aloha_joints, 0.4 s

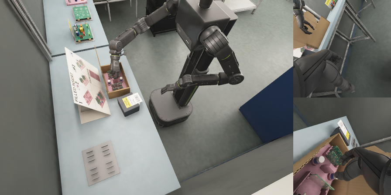R joints 47 17 -50 73 65 -58 -60, 596 -15 952, 34 1 -94, 4 100 3, 27, tips 13 19 105, 20 59 106, 5 59 105, -8 34 55, -18 33 50. L joints -46 21 -11 129 6 -40 -18, 238 174 824, 13 16 -98, -81 59 -1, 78, tips 13 6 104, 18 -85 106, 3 -85 105, -11 -85 102, -24 -85 88. Torso joints 840. Base. Camera 680 694 1839, -23 -45 -86, -94 35 7
[-0.810, 0.366, -0.192, 2.251, 0.102, -0.700, -0.319, 0.97, 0.013, 0.006, 0.104, 0.018, -0.085, 0.106, 0.003, -0.085, 0.105, -0.011, -0.085, 0.102, -0.024, -0.085, 0.088, 0.822, 0.302, -0.880, 1.277, 1.126, -1.014, -1.051, 0.34, 0.013, 0.019, 0.105, 0.020, 0.059, 0.106, 0.005, 0.059, 0.105, -0.008, 0.034, 0.055, -0.018, 0.033, 0.050, 0.840, 0.000, 0.000, 0.000]

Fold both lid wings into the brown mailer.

[-0.645, 0.549, -0.266, 2.197, 0.501, -0.485, -0.277, 0.98, 0.013, 0.007, 0.104, 0.018, -0.085, 0.105, 0.003, -0.085, 0.105, -0.011, -0.085, 0.102, -0.023, -0.084, 0.088, 0.625, 0.527, -0.722, 1.693, 1.087, -0.900, -0.783, 0.33, 0.012, 0.020, 0.105, 0.020, 0.059, 0.106, 0.005, 0.058, 0.105, -0.008, 0.034, 0.055, -0.018, 0.033, 0.050, 0.840, 0.000, 0.000, 0.000]
